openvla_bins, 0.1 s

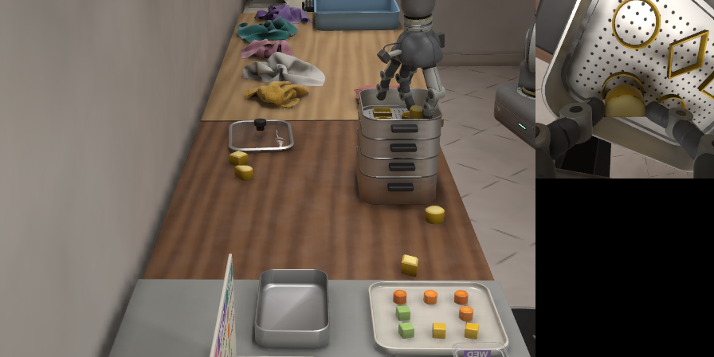R 334 -162 1867, 9 88 46, -45 -38 81, 40, tips 0 -32 176, 30 104 171, 0 31 178, -30 107 170. Base. Camera 788, -2 -92 -39

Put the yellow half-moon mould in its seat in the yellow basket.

128 128 128 128 128 128 42 128 128 128 128 128 128 128 128 128 128 128 128 128 128 128
